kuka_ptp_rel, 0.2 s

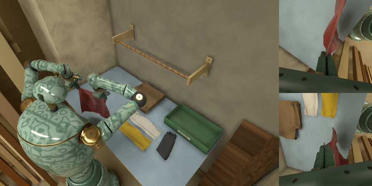R joints 108 27 -74 124 145 -130 56, 365 -75 322, 24 0 -97, -97 1 -24, 2. L joints 121 48 -86 133 141 -115 34, 364 170 321, 24 1 -97, -97 0 -24, 3. Torso joints 349. Base. Camera -227 -674 1158, 62 34 -70, 46 -89 -2

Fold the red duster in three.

R: GRIP(2.3)
L: GRIP(2.7)
